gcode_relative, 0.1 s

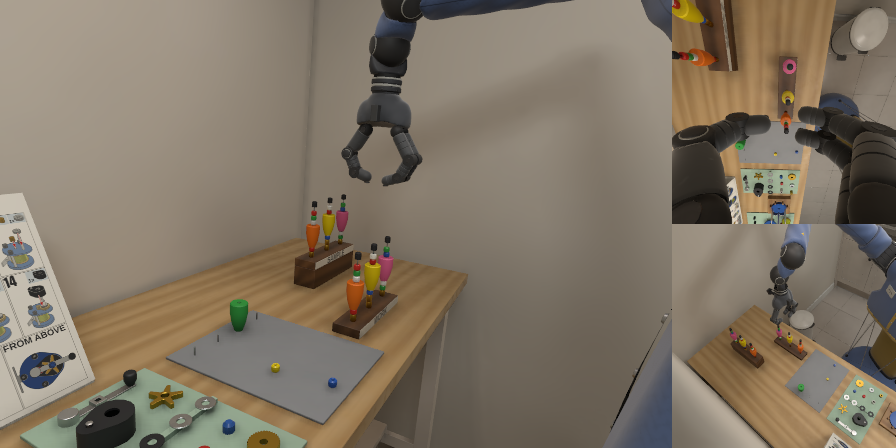R 738 -112 284, 0 0 -100, -88 -48 0, 30, tips 0 -27 159, 15 25 160, -15 25 160. Base. Camera 43 453 393, 81 -54 -22, -54 -84 7

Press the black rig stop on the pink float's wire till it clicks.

G91 G1 X0.0 Y0.0 Z0.0 A0.0 B0.0 C0.0 S29.7
